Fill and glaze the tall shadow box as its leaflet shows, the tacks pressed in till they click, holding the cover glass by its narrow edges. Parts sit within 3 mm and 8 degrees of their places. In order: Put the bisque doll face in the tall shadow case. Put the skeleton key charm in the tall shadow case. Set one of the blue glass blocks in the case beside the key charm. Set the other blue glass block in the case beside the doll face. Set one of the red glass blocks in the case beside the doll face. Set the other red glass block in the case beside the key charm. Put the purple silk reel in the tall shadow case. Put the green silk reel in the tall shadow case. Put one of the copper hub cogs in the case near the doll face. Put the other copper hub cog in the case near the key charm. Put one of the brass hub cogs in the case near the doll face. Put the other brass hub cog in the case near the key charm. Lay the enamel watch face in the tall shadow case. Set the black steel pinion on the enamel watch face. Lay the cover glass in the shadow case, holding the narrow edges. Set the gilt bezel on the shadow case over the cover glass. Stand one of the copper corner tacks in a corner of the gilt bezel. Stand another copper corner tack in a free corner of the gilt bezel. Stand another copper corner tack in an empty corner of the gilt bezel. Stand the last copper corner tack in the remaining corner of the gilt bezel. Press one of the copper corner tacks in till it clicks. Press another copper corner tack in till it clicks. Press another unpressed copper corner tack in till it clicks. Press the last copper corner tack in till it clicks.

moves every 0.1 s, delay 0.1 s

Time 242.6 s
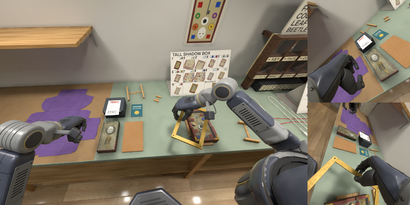C547 R533619333503600499408503539011t515540625i523566628m504566627r491532568l480534562e611595279 L423620312500600500502500400009t518470607i518436608m507456574r490460566l478461559e398618231

B500500479
B500500489
hold
hold
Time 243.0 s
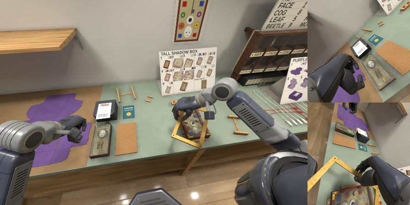C547 R533619333503600499408503539011t515540625i523566628m504566627r491532568l480534562e611595279 L423620312500600500502500400009t518470607i518436608m507456574r490460566l478461559e398618231

R500500500500499500500 B500500500
R501501501500498500500
R504504503500495500500
R506507505500491500500
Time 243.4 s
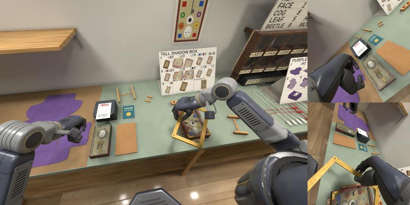C547 R534620334503600499407503536011t515540625i523566628m504566627r491532568l480534562e611595279 L423620312500600500502500400009t518470607i518436608m507456574r490460566l478461559e398618231

R507510508500487500500
R509513511500485500500
R511514512500483500500
R511514512501482500500
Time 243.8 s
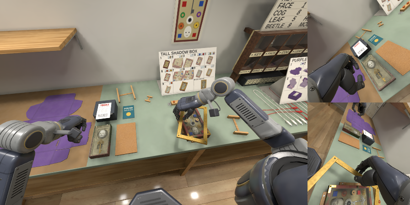C547 R538626339503600499401503513011t515540625i523566628m504566627r491532568l480534562e609596282 L423620312500600500502500400009t518470607i518436608m507456574r490460566l478461559e398618231

R511514513501482500500
R511515512500483499500
R509514509500486499500e495495513
R506513506501490500500e496497509
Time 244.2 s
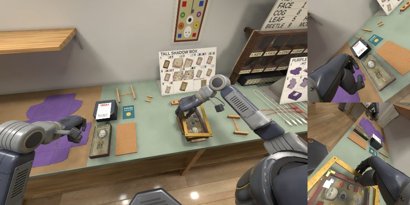C547 R542632344503600500401503490011t515540625i523566628m504566627r491532568l480534562e606595288 L423620311500600500502500400009t518470607i518436608m507456574r490460566l478461559e398618231

R503509503501495500500
R500507499
R500504499
R500502499
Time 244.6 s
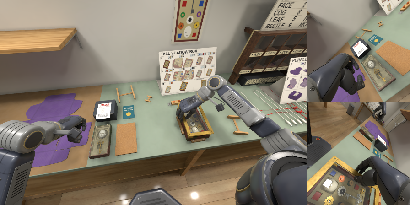C547 R543636346503600501401503483011t515540625i523566628m504566627r491532568l480534562e606595288 L423620311500600500502500400009t518470607i518436608m507456574r490460566l478461559e398618231

hold
hold
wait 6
R501499499
hold
